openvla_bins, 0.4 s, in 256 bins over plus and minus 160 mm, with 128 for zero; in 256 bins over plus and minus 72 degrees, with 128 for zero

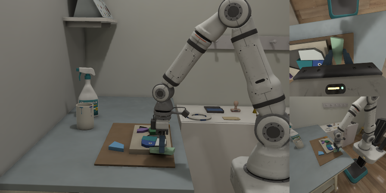R 67 200 1199, -1 98 22, -8 22 -97, 33. Base. Camera 509, 1 -98 -22

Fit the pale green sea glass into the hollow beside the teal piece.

131 102 170 127 175 139 71 128 128 128
